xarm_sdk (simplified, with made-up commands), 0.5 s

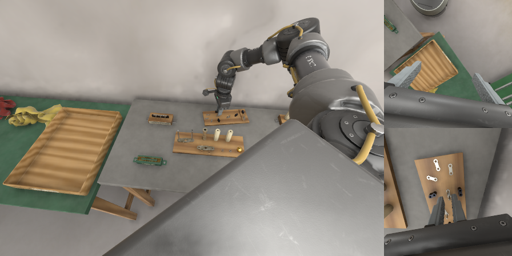R 487 -487 51, 0 0 -100, 91 -42 0, 16. L 506 381 444, 0 0 -100, 0 100 0, 110. Head -35 55. Camera 109 -41 698, 47 -33 -82, -57 -82 0
right.set_servo_cartesian([486.9, -487.2, 50.7, -179.9, 0.2, 65.2])
right.set_gripper_position(126)
left.set_servo_cartesian([505.7, 381.1, 443.7, -180.0, 0.0, -180.0])
left.set_gripper_position(850)
head.move(-34.9, 55.0)

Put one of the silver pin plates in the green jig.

right.set_servo_cartesian([488.6, -488.0, 34.7, -180.0, -0.3, 65.2])
left.set_servo_cartesian([505.8, 381.1, 443.7, -180.0, 0.0, -179.9])
